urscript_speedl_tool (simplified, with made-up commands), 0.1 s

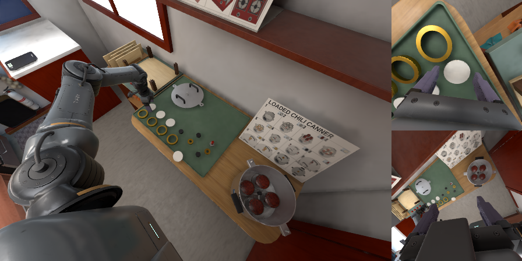R 220 44 126, 5 98 19, 41 16 -90, 94. L -324 754 588, 0 100 0, -5 0 100, 80. Base. Head 47 63. Camera 790, 0 89 45, 100 0 0

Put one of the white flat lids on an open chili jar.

right: speedl(in_tool([0.000, 0.000, 0.000, 0.00, 0.00, 0.00]), a=5)
right: rq_move(0)
left: speedl(in_tool([0.000, -0.002, 0.033, 0.00, 0.00, 0.00]), a=5)
left: rq_move(37)
set_base([0.000, 0.000, 0.00])
set_head([0.00, 0.00])
